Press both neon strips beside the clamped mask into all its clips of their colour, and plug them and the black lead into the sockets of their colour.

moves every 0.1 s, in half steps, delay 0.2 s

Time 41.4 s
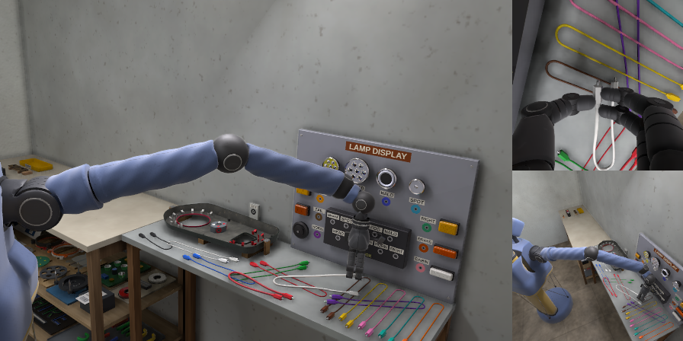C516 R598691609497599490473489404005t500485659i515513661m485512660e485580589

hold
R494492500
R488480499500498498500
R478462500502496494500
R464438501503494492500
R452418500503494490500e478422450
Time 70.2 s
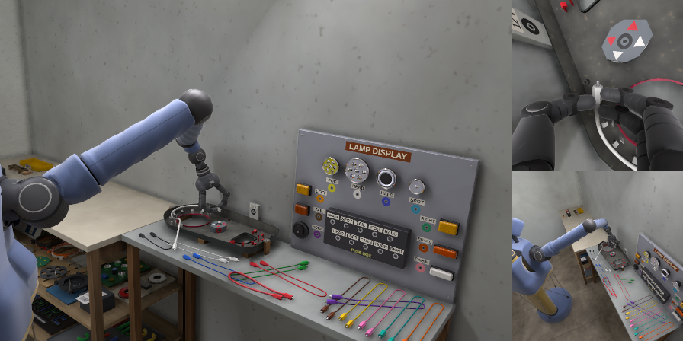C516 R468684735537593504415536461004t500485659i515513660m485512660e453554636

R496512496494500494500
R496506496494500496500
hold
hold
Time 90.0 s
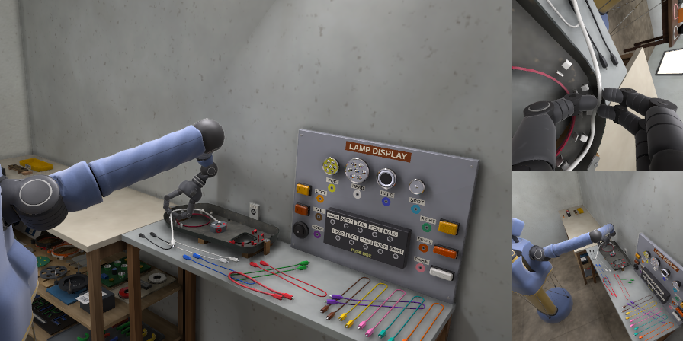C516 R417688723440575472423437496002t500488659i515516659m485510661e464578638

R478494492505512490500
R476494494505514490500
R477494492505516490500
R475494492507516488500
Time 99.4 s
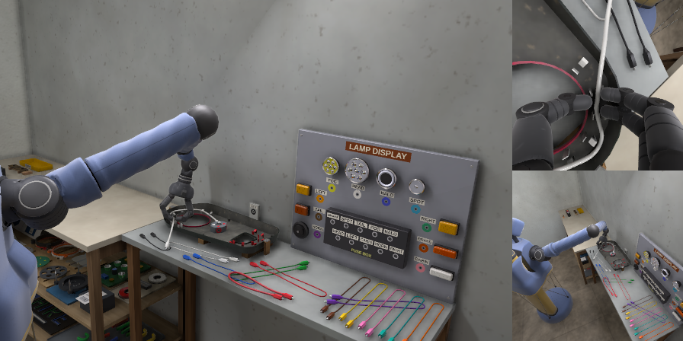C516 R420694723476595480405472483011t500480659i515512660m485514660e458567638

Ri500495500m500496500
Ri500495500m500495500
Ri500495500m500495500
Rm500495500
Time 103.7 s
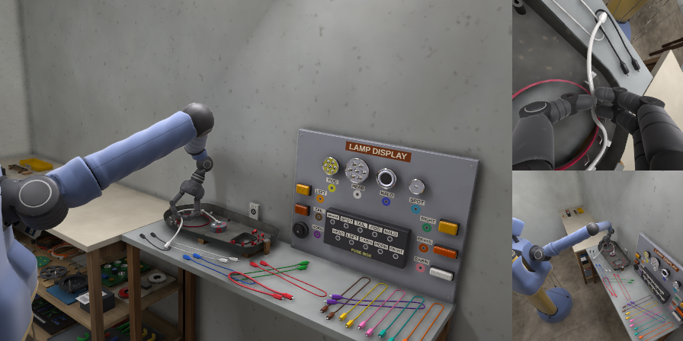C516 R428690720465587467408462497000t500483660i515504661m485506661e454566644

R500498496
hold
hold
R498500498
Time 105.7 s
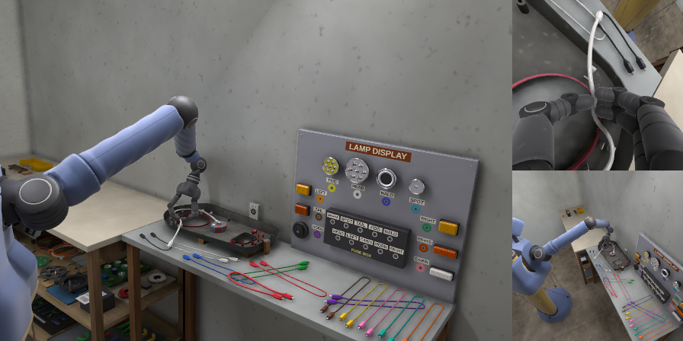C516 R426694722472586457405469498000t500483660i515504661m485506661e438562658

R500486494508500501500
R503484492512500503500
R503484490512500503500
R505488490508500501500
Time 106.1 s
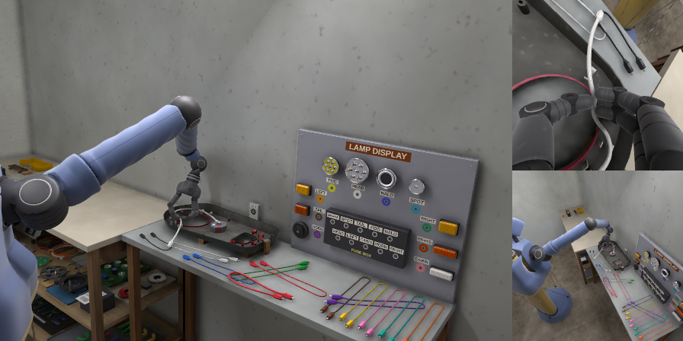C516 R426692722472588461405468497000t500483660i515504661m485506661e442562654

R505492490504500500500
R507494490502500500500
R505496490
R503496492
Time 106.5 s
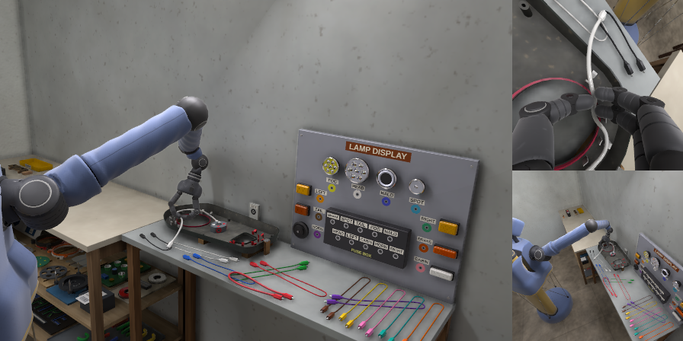C516 R427690721471589465406467495000t500483660i515504661m485506661e448561647

R500496494
hold
hold
R498496496502498500500
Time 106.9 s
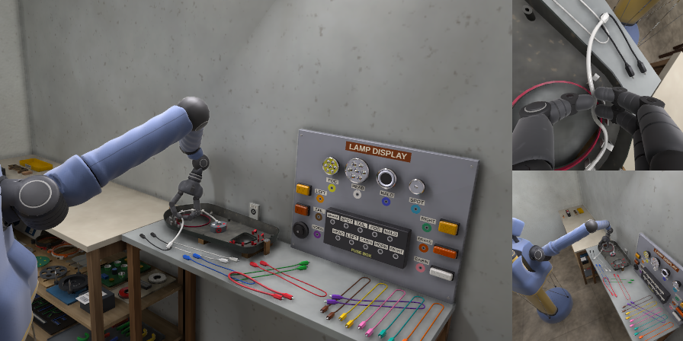C516 R428690720471589465406467495000t500483660i515504661m485506661e449561646

R500498494504496500500
R501498490504494500500
R499500486506490500500
R497500486506488500500
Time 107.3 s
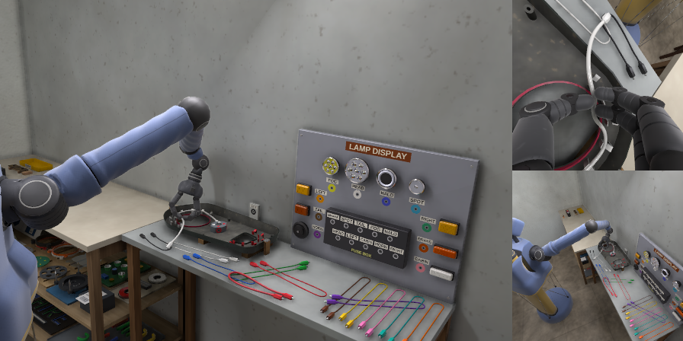C516 R428691719471590466406467492000t500483660i515504661m485506661e450561645

R493498485506488502500
R489496487506492502500
R487496489504494500500
R485496491
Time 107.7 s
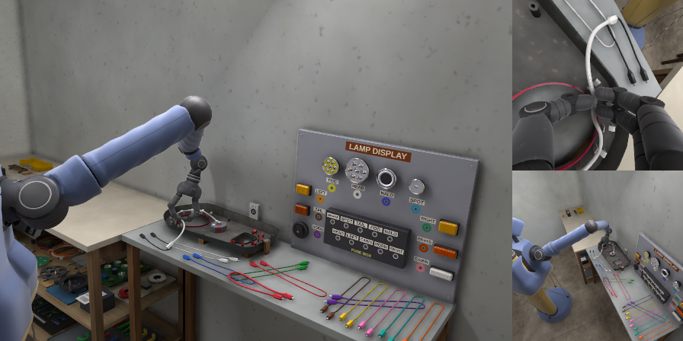C516 R428691717473591468407467483000t500483660i515504661m485506661e452560642

R482494493500498500500
R484494495
R486496495
R490496495
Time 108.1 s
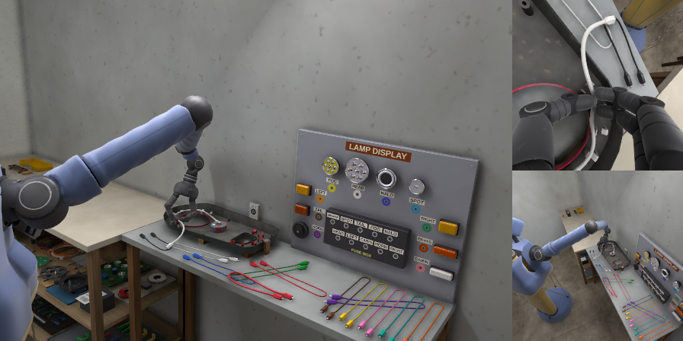C516 R425691715474591468408467480000t500483660i515504661m485506660e453559640

R494496496
hold
hold
hold
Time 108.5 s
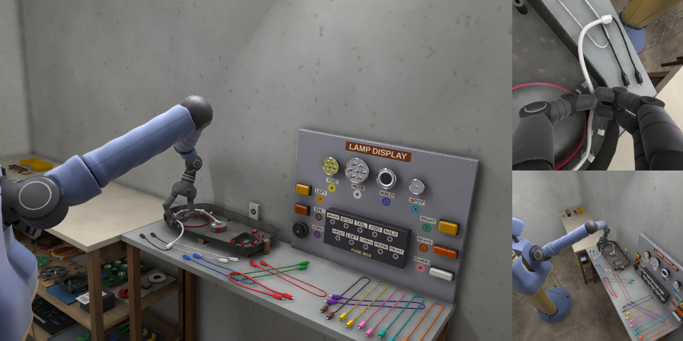C516 R423691715474591468408467481000t500483660i515504661m485506660e453559640

R496494498
R496494500500502500500
R494490502500504500500
R492488501500506500500
R490486501502506500500
R488486501500506500500
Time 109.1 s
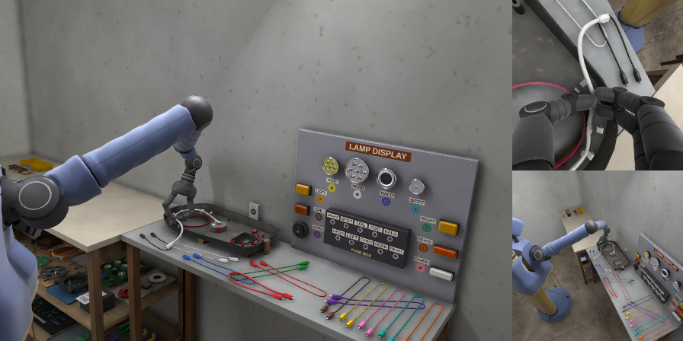C516 R422690716473591469407467482000t500483660i515504661m485506660e453559640

R486488501500506500500
R484490499500506500500
R484494495500504500500
R484496495500504500500
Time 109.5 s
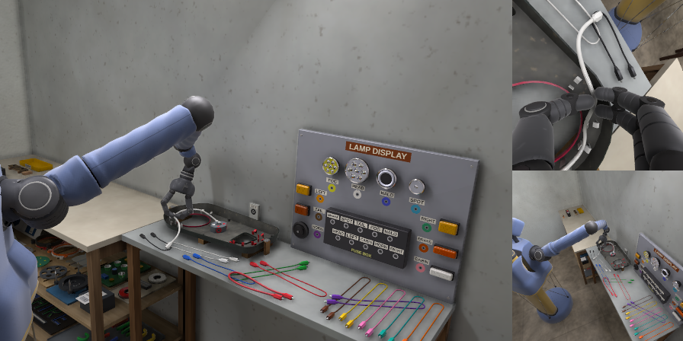C516 R420688716472591470407467487000t500483660i515504661m485506660e454560639

R484498495502506500500
R486502495504506500500
R490506493504504500500
R492506493504504502500
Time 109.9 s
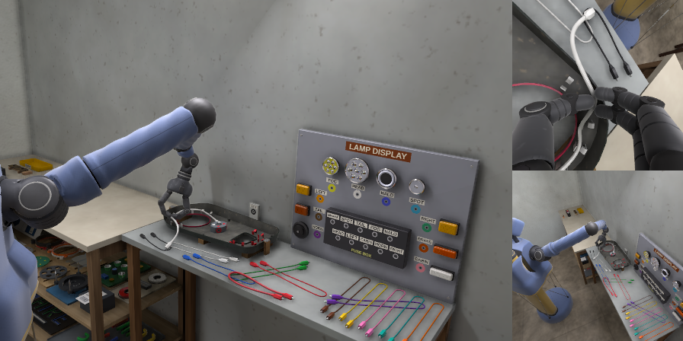C516 R417688716471591472406467490000t500483660i515504661m485506660e456561637

R494504496504504502500
R496502496
R498500498
R498498498
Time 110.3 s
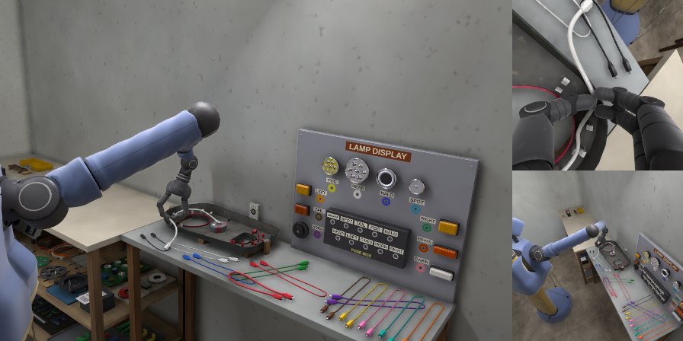C516 R416690715469592475406466492000t500483660i515504661m485506660e460564634

hold
hold
hold
hold
Rt500504498i500498499m500499499
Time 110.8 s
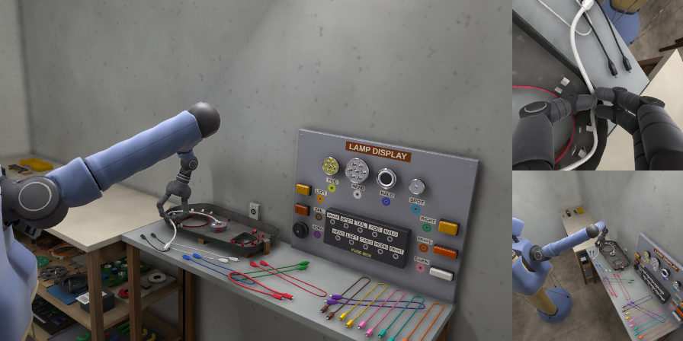C516 R416690715469592475406466492000t500483660i515504661m485506660e460564634

Rt500499498i500507500m500506500
Rt500494499i500516500m500514500
Rt500492499i500518499m500516499
Rt500493500i500514500
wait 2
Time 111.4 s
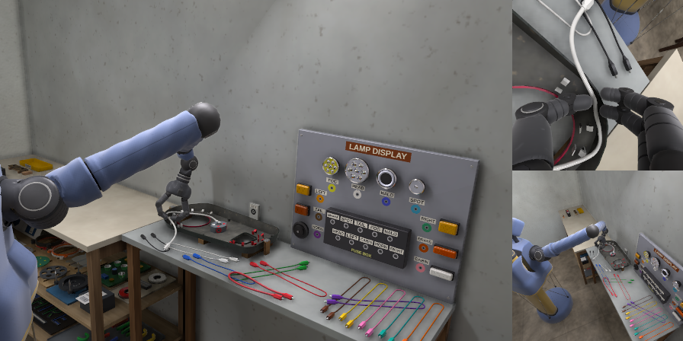C516 R416690715469592475406466492016t500479659i515516660m485517660e460564634

hold
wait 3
R500496498
hold
R500496498
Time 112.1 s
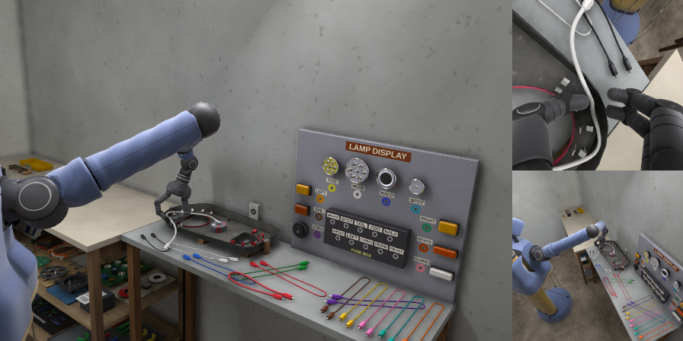C516 R416690715469592475406466492026t500475659i515524660m485523660e460564634

R502494498
R506492498
R508488499
R508482501
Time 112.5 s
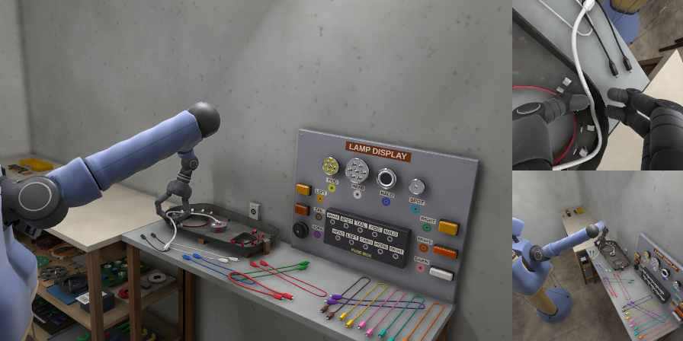C516 R416690716469592475406466492026t500475659i515524660m485523660e460564634

R506476504
R506472506
R504474504
R500482502
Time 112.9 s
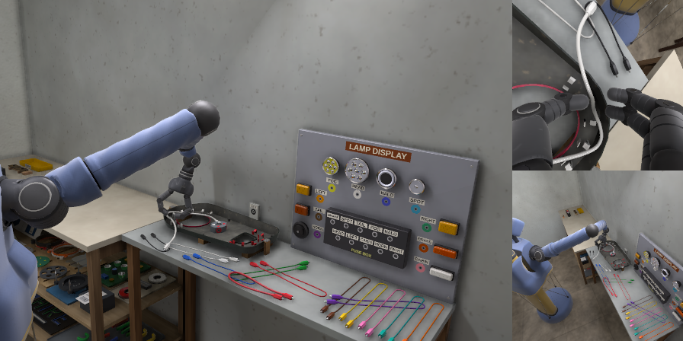C516 R418686717469592475406466492026t500475659i515524660m485523660e460562634

R500488500
hold
hold
hold
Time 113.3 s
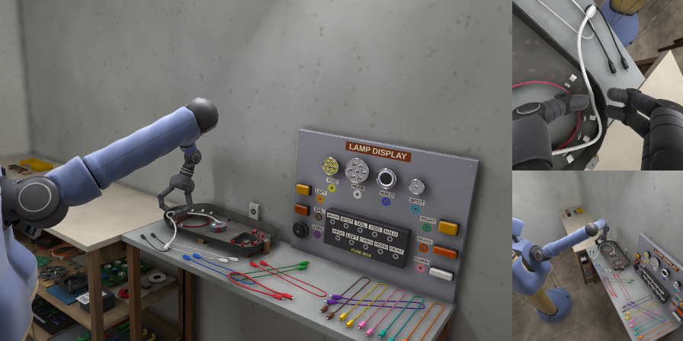C516 R419683717469592475406466492026t500475659i515524660m485523660e459560634

R500498502502512496500t500505500i500495500m500496501
R503500508507526492500
R509500515511546491500t500501500i500499500m500499500
R512500523515564489500t500502499i500499499m500499499
R516500529519576491500t500501500i500499500m500498500
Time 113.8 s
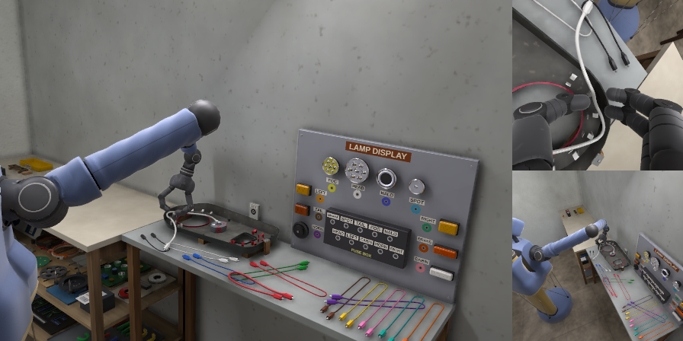C516 R420684719469593480405469500020t500478659i515521660m485521660e462563631

R514500533520580497500t500501499i500498499m500498499
R514502531520580503500t500502499i500496499m500496499
R514502531519576509500t500501500i500499500m500499500
R514504533521572514500t500501500
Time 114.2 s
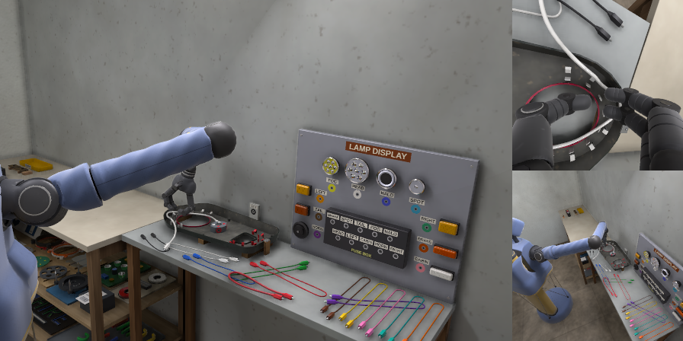C516 R423685726472596508416471546017t500479658i515519660m485519660e477579615

R515510535521570518500t500500501
R517514537520564522500
R517520541516552521500
R517522541513538517500
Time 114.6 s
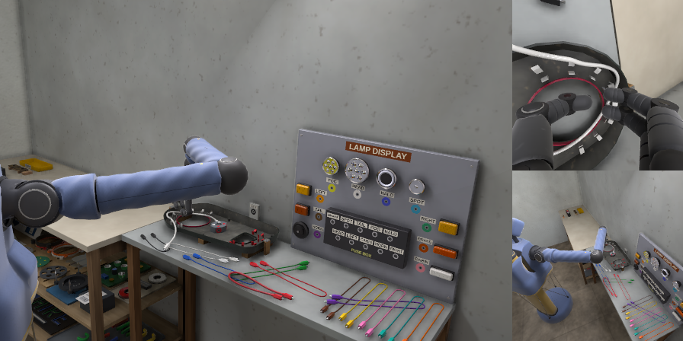C516 R427686735475590537456456578015t500480658i515518660m485518660e487606601

R513518535509524509500
R509510521508512505500
R504502506504506502500
hold
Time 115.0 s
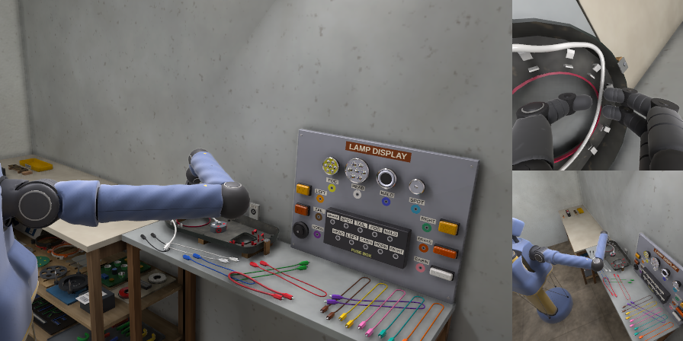C516 R431691744478583552487445582015t500480659i515518660m485518660e488621598

R498496498
hold
R498498498
R498502502
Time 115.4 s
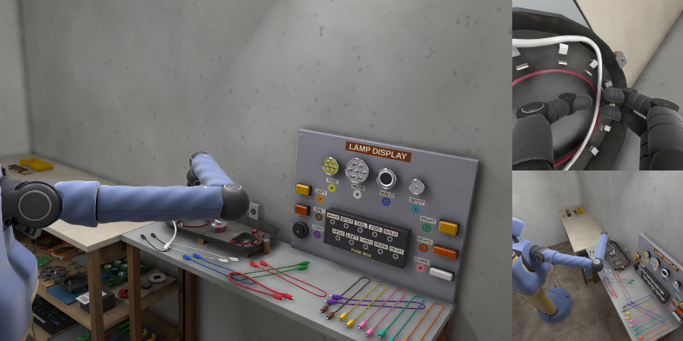C516 R432692745478581554490443582015t500480659i515518660m485518660e488623597

R496508506
R493514510500500502500
R493518512500500504500
R493512510e495470516
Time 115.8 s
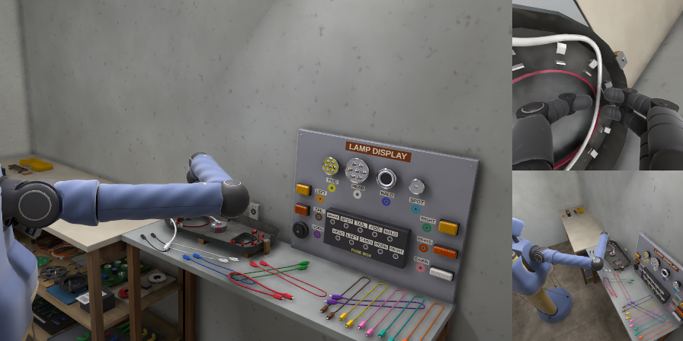C516 R431693746478581554490443582015t500480659i515518660m485518660e488619598

R496508506e497486508
hold
hold
hold
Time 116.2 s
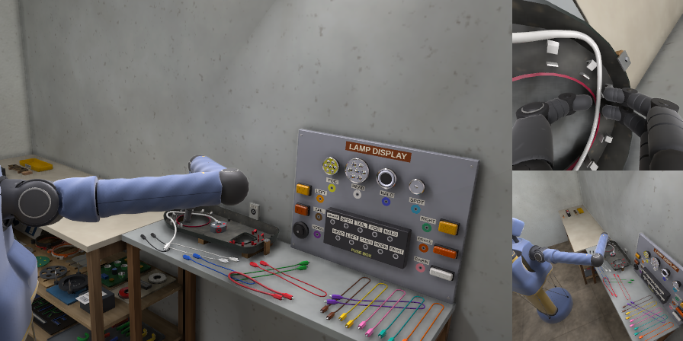C516 R430697749477581553491444582015t500480659i515518660m485518660e487611601

Ri500495501m500496501
hold
Ri500495500m500496501
Ri500500499m500495500
